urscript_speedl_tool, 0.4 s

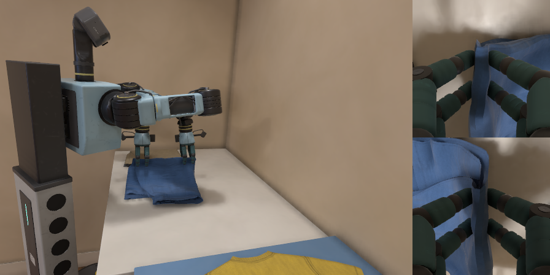R -247 396 997, 2 100 -8, -27 8 96, 4, tips 19 -12 129, 19 9 128, -19 9 128, -19 -12 129. L -54 392 1048, 13 99 -5, 23 -8 -97, 7, tips 18 12 129, 19 -11 129, -19 -11 129, -19 10 129. Base. Camera 492, 2 26 97, 100 -7 0

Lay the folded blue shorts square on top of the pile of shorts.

speedl(in_tool([-0.001, -0.007, -0.077, -0.05, 0.00, -0.02]), a=5) # right
rq_move(255) # right
set_thumb([0.000, 0.000, 0.000]) # right
set_index([0.000, 0.000, 0.000]) # right
set_middle([0.000, 0.000, 0.000]) # right
set_ring([0.000, 0.000, 0.000]) # right
speedl(in_tool([0.007, 0.006, -0.076, 0.06, 0.00, -0.01]), a=5) # left
rq_move(255) # left
set_thumb([0.000, 0.000, 0.000]) # left
set_index([0.000, 0.000, 0.000]) # left
set_middle([0.000, 0.000, 0.000]) # left
set_ring([0.000, 0.000, 0.000]) # left
set_base([0.000, 0.000, 0.000])
